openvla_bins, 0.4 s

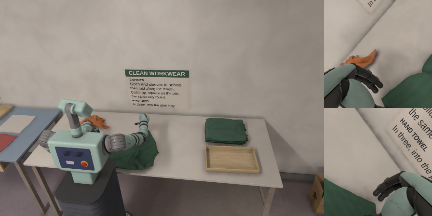R -157 182 2291, 6 84 55, -8 -54 84, 36, tips 13 15 104, 18 64 105, 3 64 105. L -572 252 2233, 5 84 55, -17 55 -82, 36, tips 13 -15 105, 18 -64 106, 4 -64 105. Base. Camera 1449, -6 -83 -55

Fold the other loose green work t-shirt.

127 129 129 128 128 128 115 128 128 128 128 128 128 128 128 128 129 129 129 129 128 127 116 128 128 128 128 128 128 128 128 128 128 128 128
